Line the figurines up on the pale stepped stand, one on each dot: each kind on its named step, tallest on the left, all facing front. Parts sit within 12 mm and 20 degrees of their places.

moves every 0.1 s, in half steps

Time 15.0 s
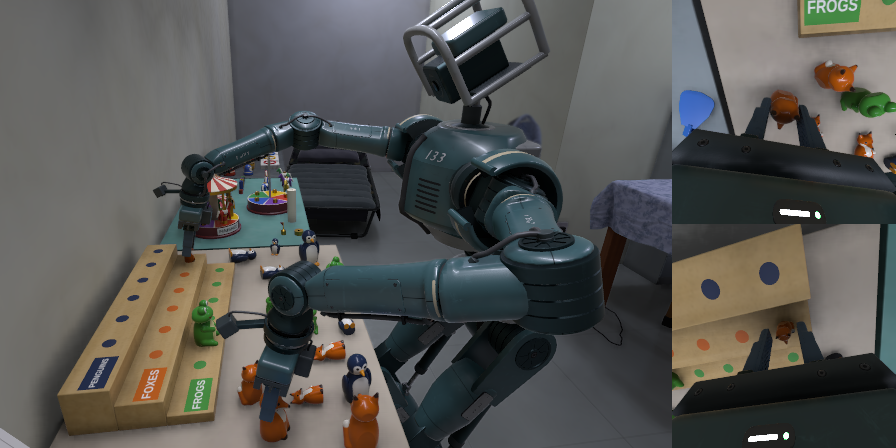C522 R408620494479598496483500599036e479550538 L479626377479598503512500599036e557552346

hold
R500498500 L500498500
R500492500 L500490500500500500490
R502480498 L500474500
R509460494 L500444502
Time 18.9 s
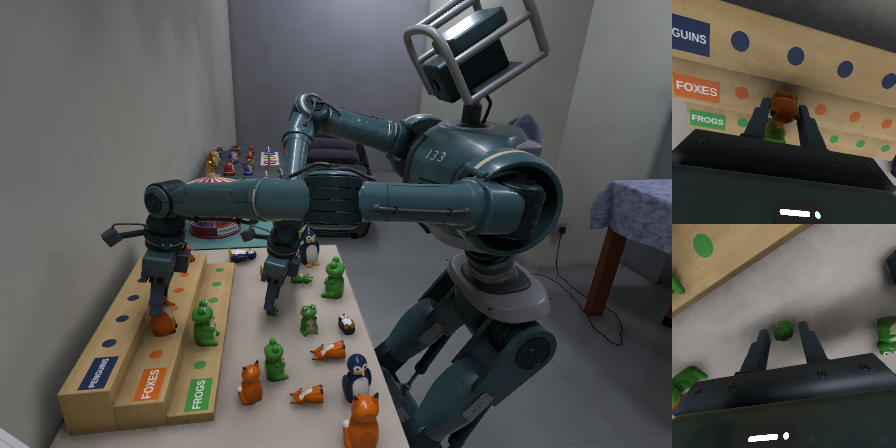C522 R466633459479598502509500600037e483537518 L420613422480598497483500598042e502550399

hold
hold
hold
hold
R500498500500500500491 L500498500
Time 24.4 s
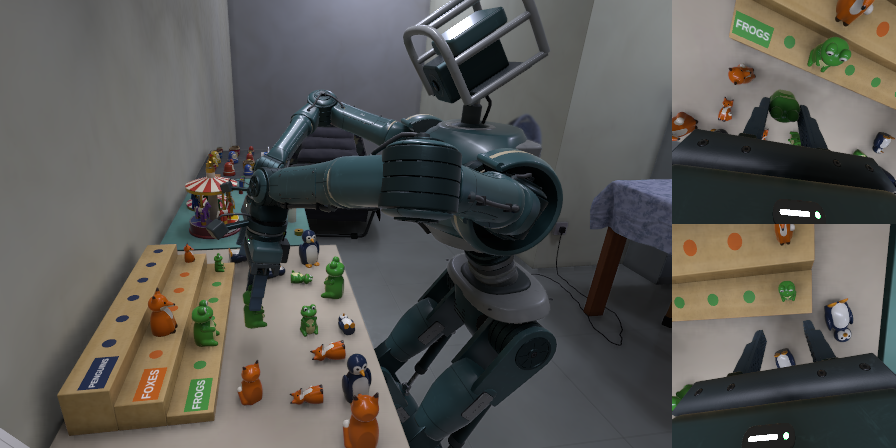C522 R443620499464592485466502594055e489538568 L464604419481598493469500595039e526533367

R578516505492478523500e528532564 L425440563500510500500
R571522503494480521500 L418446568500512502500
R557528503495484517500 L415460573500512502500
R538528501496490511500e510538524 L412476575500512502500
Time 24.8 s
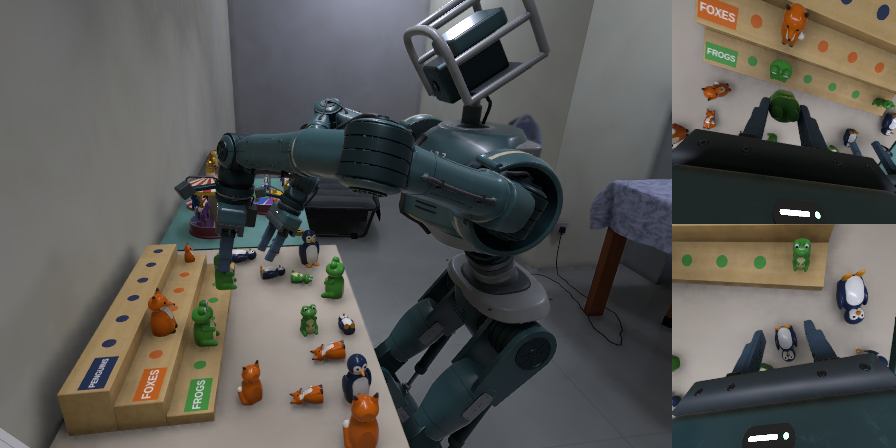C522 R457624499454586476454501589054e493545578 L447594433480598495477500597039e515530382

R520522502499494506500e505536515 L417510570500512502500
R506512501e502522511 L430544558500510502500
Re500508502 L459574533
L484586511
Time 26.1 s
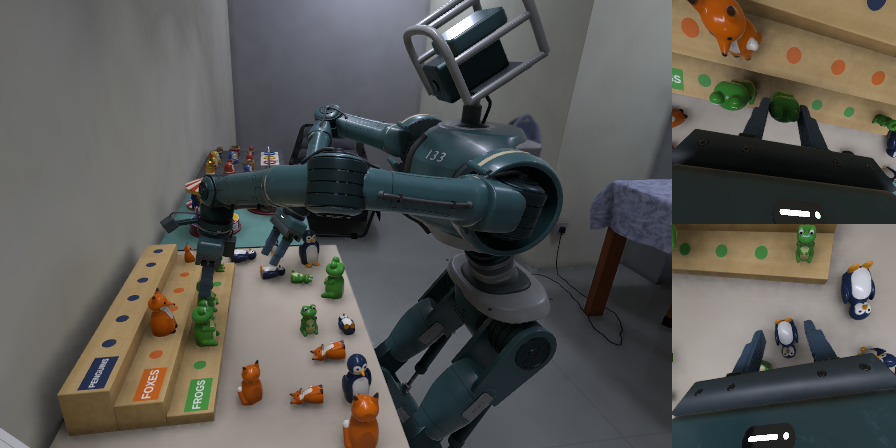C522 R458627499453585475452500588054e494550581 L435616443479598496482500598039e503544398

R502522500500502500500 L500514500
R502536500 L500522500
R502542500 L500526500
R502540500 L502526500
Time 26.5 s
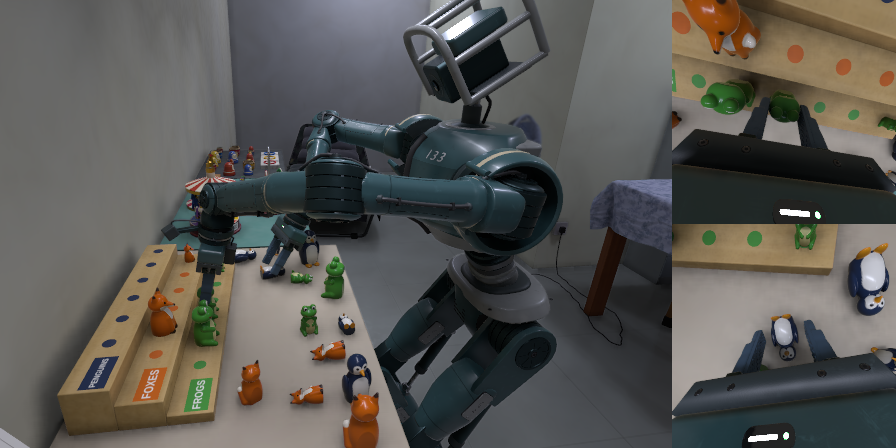C522 R459634499453585475453500588054e493554580 L435620443479598496482500598039e502547398

R500530500 L502520500
R500518500 L500512500
R500510500500500500476 L500506500500500500517
hold
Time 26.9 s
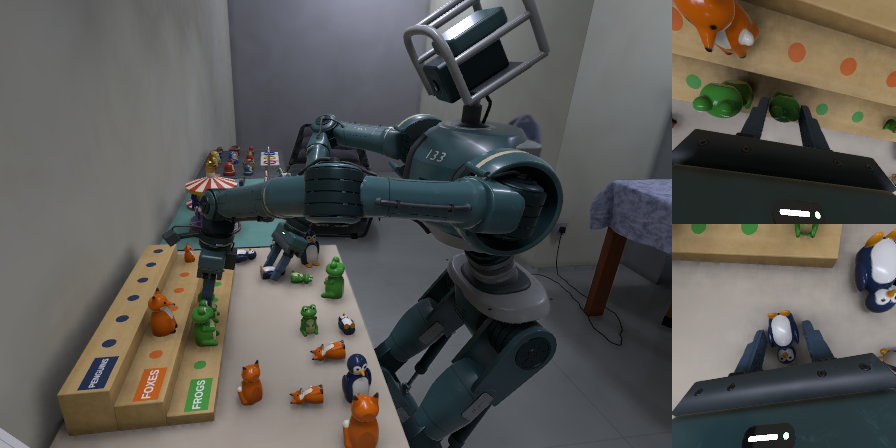C522 R459638499453585475453500588046e492557579 L435622443479598496482500598047e502548398

hold
hold
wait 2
R500498500
R500490500500500500490 L500492500
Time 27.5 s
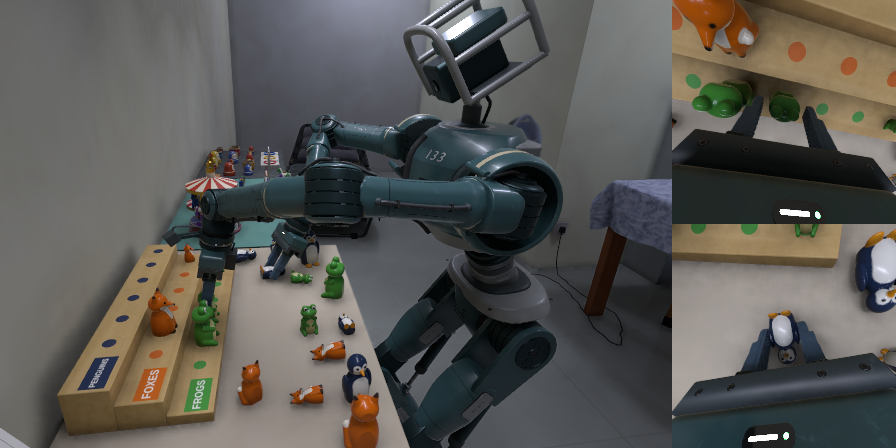C522 R459638499453585475453500588038e492557579 L435623443479598496482500598056e502548398

R498476500 L500480500
R487446491507488507500e499458494 L502454498
R475424483516474513500 L510436492502494498500
R459422470528458522500 L532434472503482496500
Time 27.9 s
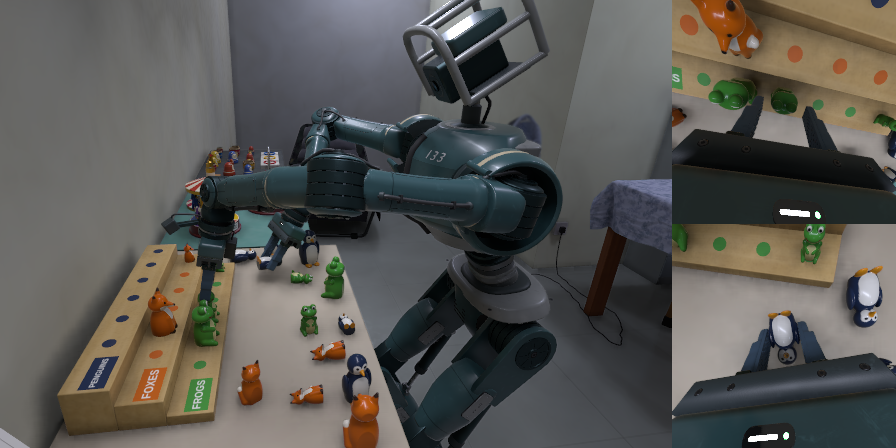C522 R456628498451584475446493584038e492550578 L436614443480598496481500598056e503544397

R446436461537446528500 L556448450503468496500
R441450456543440533500 L571464436503460496500
R439458456543438533500e480468447 L579476430503456494500e550462430
R439466458545438531500e482472446 L583486428503452494500
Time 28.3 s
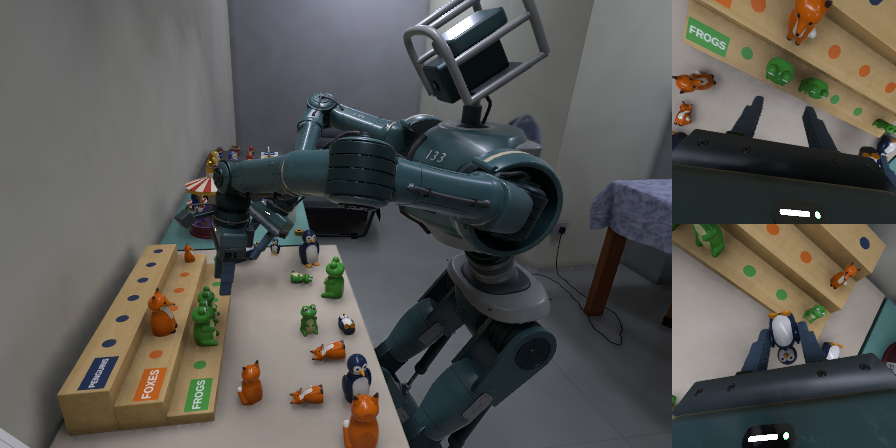C522 R445617489443579478423459549038e488540567 L450606431483598494456498590056e512535383

R439470458547440531500e483474440 L583490428501452494500
R439474456551442532500e483486442 L585494427501452494500
R439474456551442532500e485488440 L585496427501452496500
R439478458553444531500e486496446 L585498427501450496500
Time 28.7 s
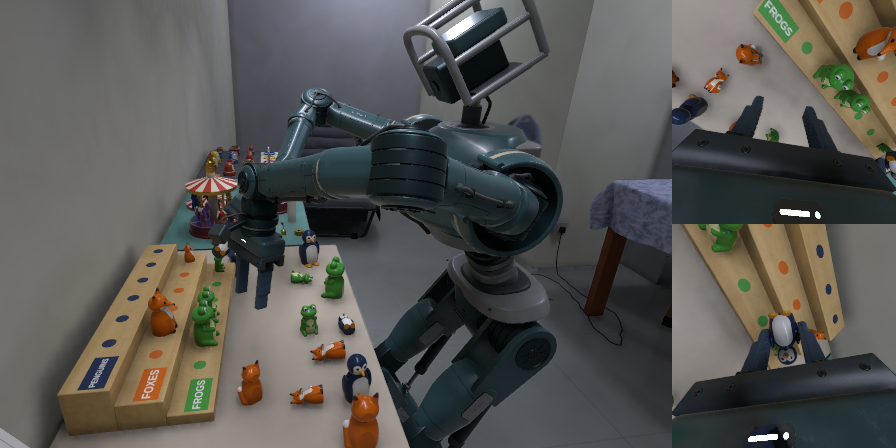C522 R432611480436574480425434496038e485536555 L467604416488599490429499570056e525531369

R439478458555444531500e487498442 L585500427499452496500
R441484458556446529500e488506447 L583502426499452496500
R441484456556448529500e491504443 L583502426498452498500e578520444
R441486456557450529500e490512445 L583504426496452497500e582536442
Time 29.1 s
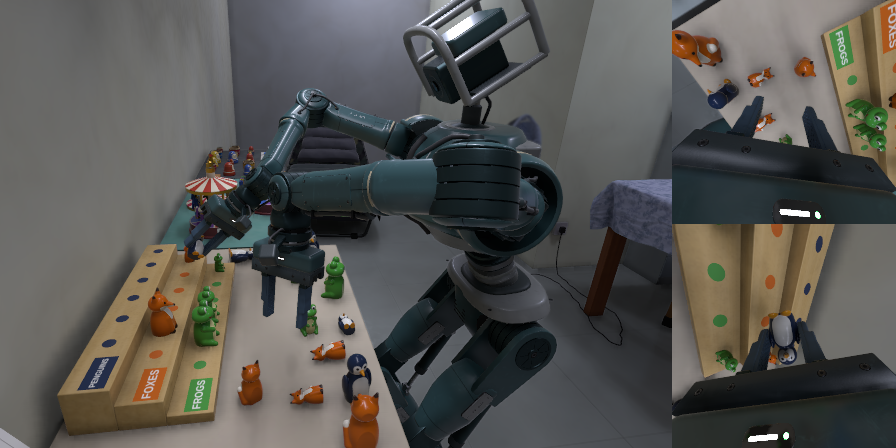C522 R420607473429568481447431450038e482536543 L482604402493599487411500545056e541532357

R441488456560450528500e491516443 L583506426496452497500e584548447
R441490458560452528500e492522446 L581510428494454499500e589554452
R441490458560454528500e495520440 L581510428494454499500
R443494458562456526500e497528442 L581512430494454499500
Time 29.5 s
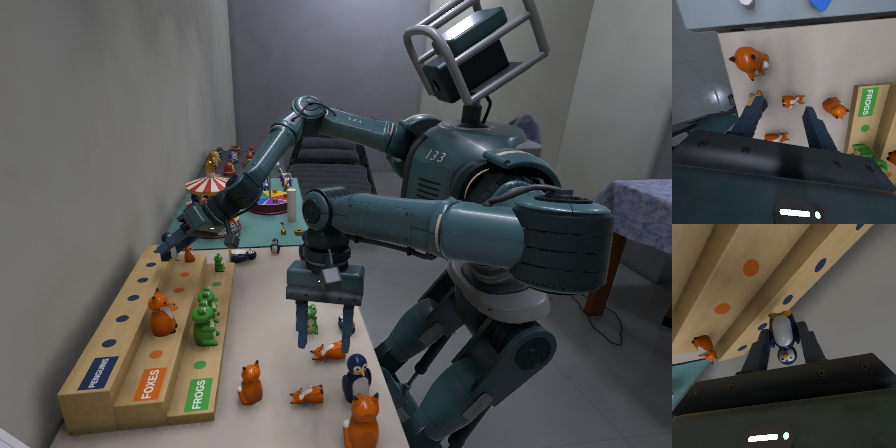C522 R406605463422560483489460409038e481540531 L501606385499599483400501509056e560543347

R446498461560460526500e496538446 L576514435494456501500
R455504467551468522500e498538455 L563518447494464501500
R466508475538476515500e501530462 L546518460496474499500
R480508486523486508500 L527514477498486500500
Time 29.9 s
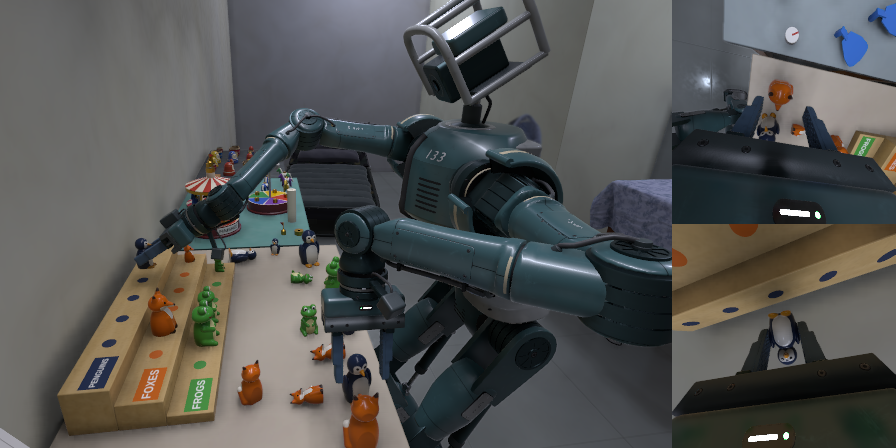C522 R396605455417554485515496401038e480547521 L515609374503598480402500482056e576553344

R493508497 L510508490498494500500
hold
L500502500
R500500500500498500500
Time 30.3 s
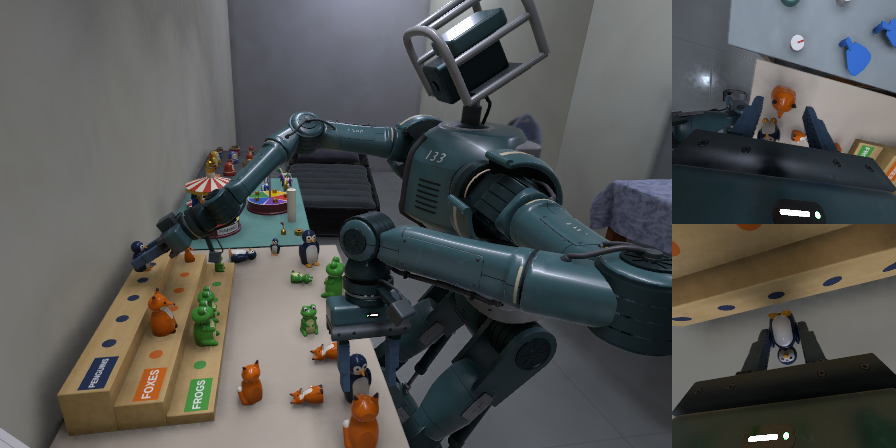C522 R395606455416553485517500401038e480548520 L516610372504598480402500479056e578555344

hold
hold
R500506500 L498512500
R498512500 L498528500
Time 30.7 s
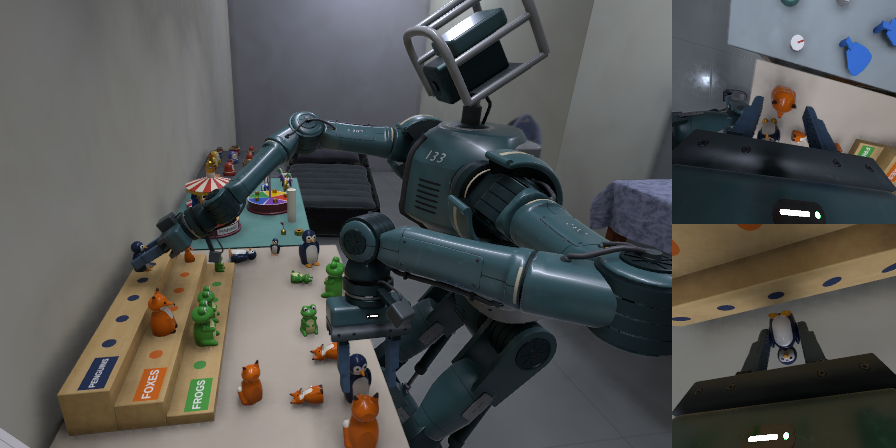C522 R395606455417553485518500402038e480548520 L516611372504598480402500480056e578555344

R498522500 L500544502
R498526500 L500550502
R500526500 L500548502500502500500
R500520500 L500538500
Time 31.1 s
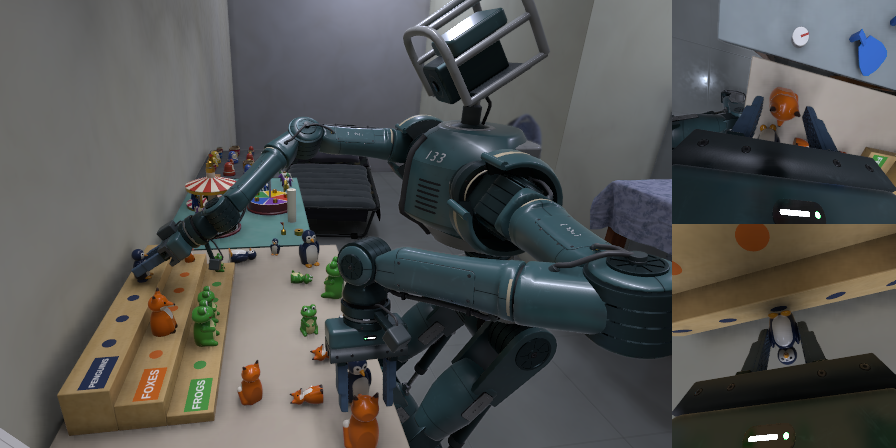C522 R395611455417553485518500402038e480552519 L516621373504598480402500480056e576555344

R500512500 L500524500500500500500
R500506500500500500517 L500512500500500500477
hold
hold
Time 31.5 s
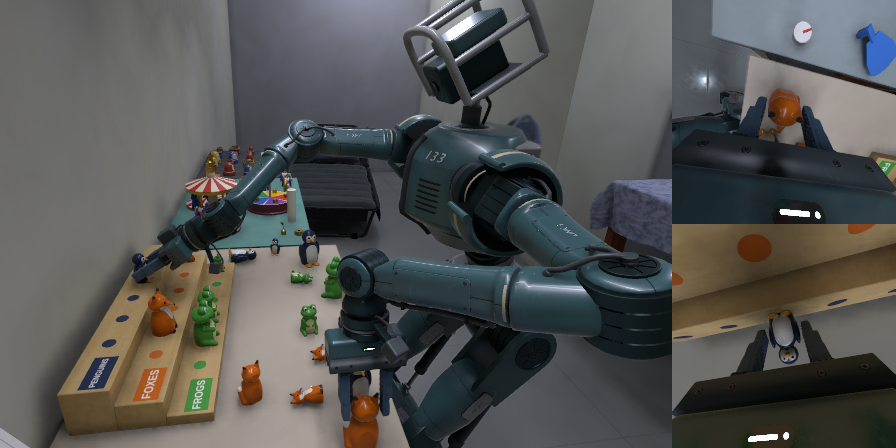C522 R395613455416553485518500402051e480553519 L516624373504598479402500480044e576556344

hold
hold
hold
L500498500
R500490500 L500490500
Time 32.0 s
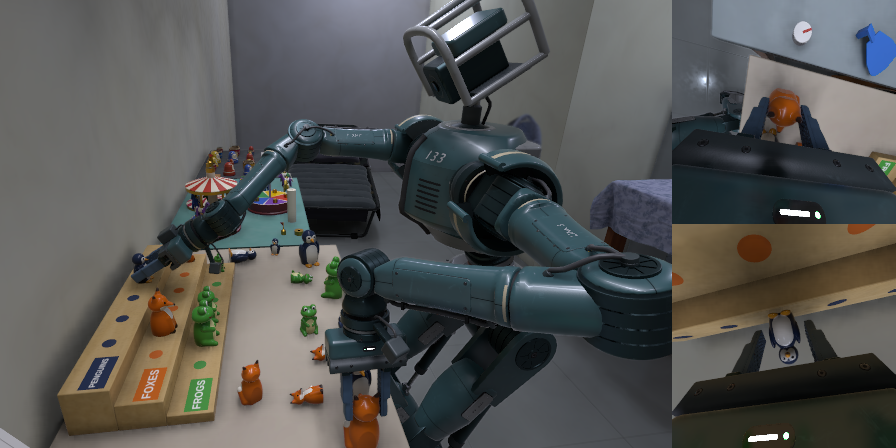C522 R395613455417553485518500402055e480553519 L516624373504598480402500480041e576556344

R500476500 L498476502
R502448500500502500500 L485450505502506500500
R513430498497504495500 L467428512502516498500e476486499
R552440494485514481500 L437422520504530499500e444468506
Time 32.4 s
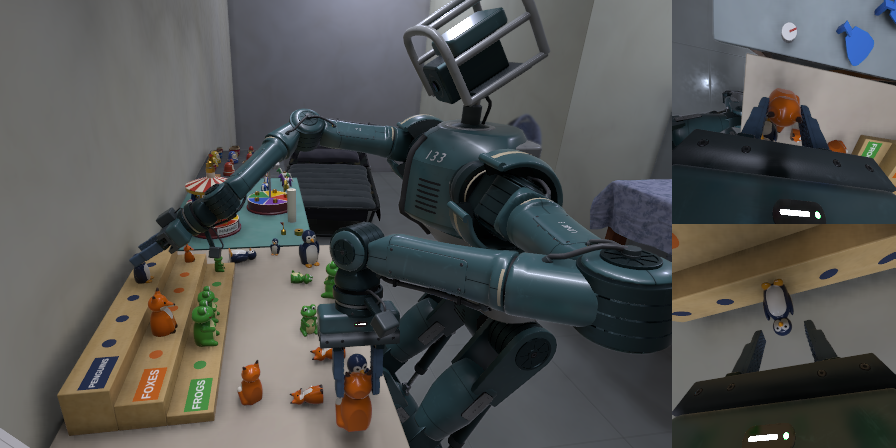C522 R397601455417555486516497401055e480546520 L511613374503598481401501488041e574554344

R598472488472524464500 L413434528504542499500
R621494487468532455500 L394444533504550499500
R625502485470536454495 L389454538506556499500
R629510484472540454500 L383464539506558501500
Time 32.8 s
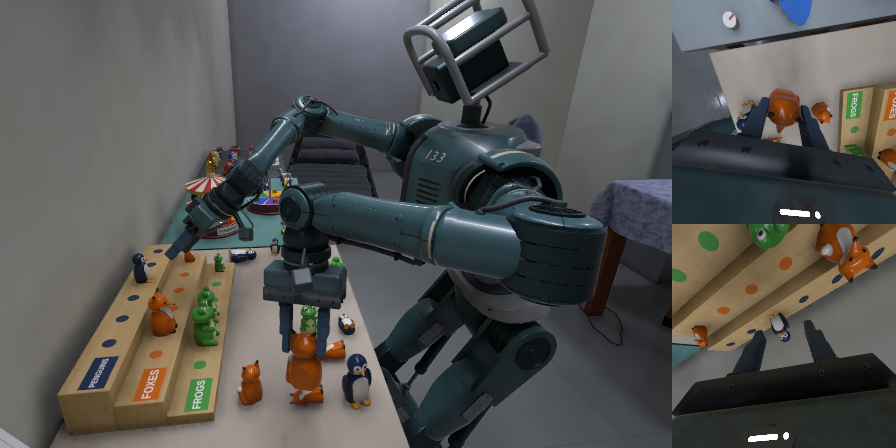C522 R422600452434574488489475404050e481538525 L489602382498599485403502525041e556545348

R629514484474542454500e504486501 L381472538504558503500
R627516486476546455500e503490494 L379478538502560502500
R627518484480548453500 L376480539501562504500
R627522484484548456500 L378486540501560504500
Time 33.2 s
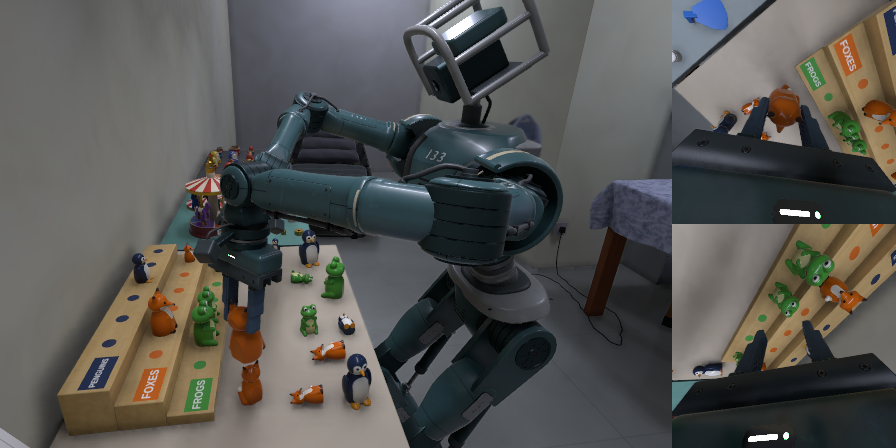C522 R448603449457590493451470418050e482536525 L464597390491599489423500563041e537540357

R629524484488548457500 L376490539501560504500
R627528486492550458500 L376498539499560506500e420502568
R623532485494550458500 L377504537497560507500
R619538486497548461500 L379510536497560507500
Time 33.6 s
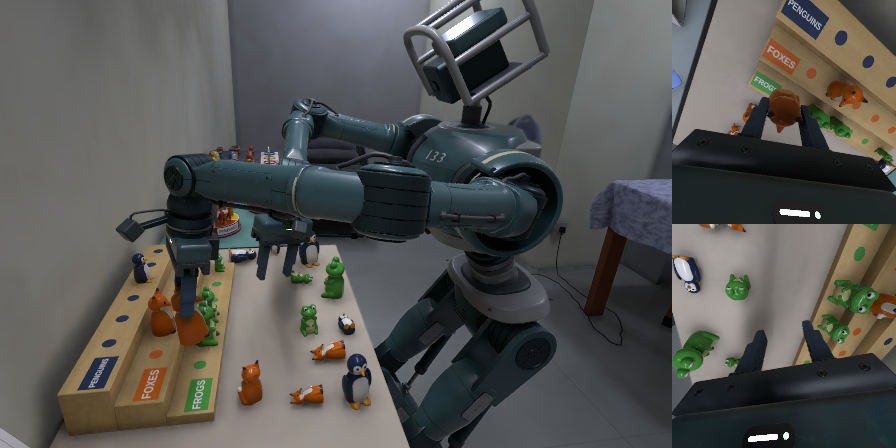C522 R474609445483599497419485444050e482540521 L439596399484599494456499590041e519541371

R609542486501544465500e499526473 L388518531497554507500
R582546489501534474500e501522476 L416530523495540505500
R554544494501522484500e499524484 L444536514495528505500
R525530497502510492500 L473530505497514504500
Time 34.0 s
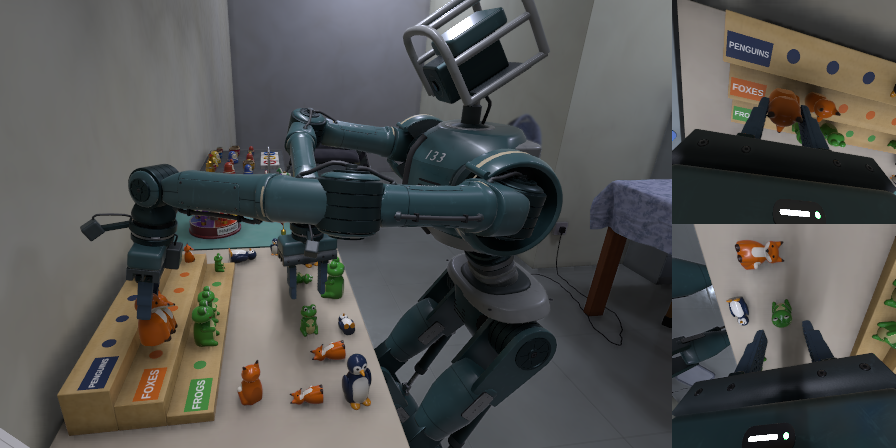C522 R489618444499600500407499463050e482545516 L423602405480598496482500598041e507547386

R511516498501504496500 L490516498
hold
hold
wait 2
L500500500
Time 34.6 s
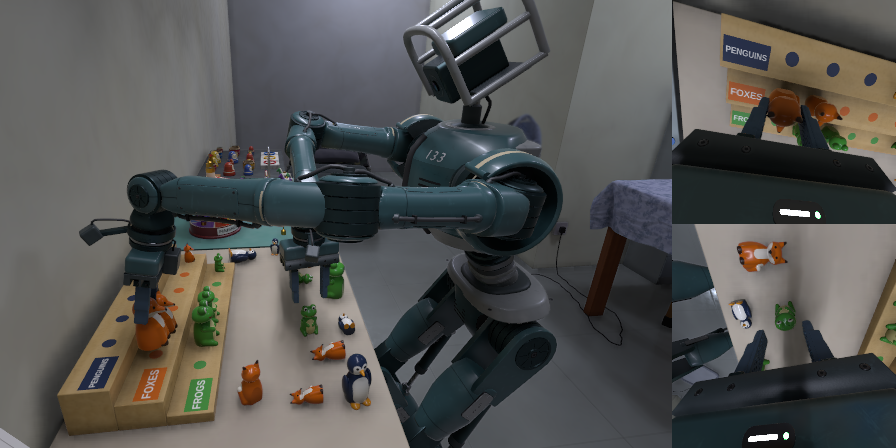C522 R489620443500600500407500463050e482546515 L423604404480598496483500598041e507548387

R500506500 L500504500
R498516502 L500510500
R498528502 L500518500
R498536502 L500524500
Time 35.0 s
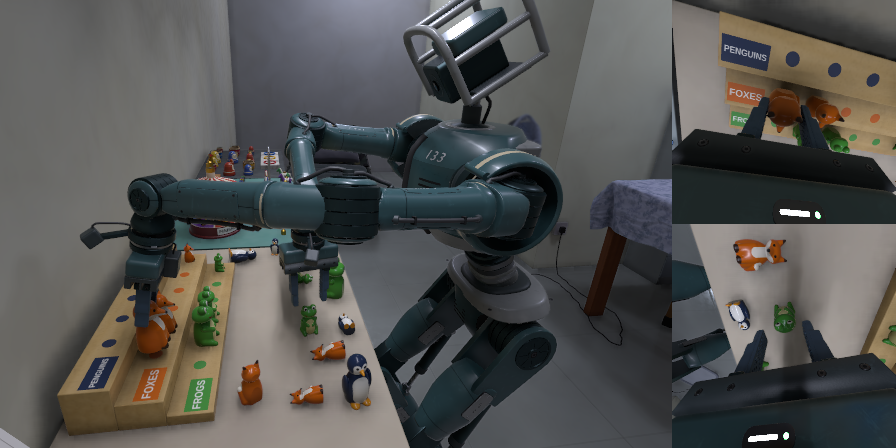C522 R489622444500600500407500463050e481548515 L423605404480598496482500598041e507549387

R500538500 L502526500
R500534500 L502524500
R500524500 L500516500
R500512500 L500508500
